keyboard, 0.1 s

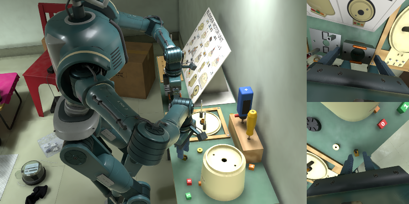R 44 890 802, 0 100 0, -54 0 -84, 30. L 30 890 1123, 1 100 0, 7 0 -100, 104. Base. Camera 1734, -4 63 77, 100 7 0

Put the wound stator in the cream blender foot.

L> f5 w1
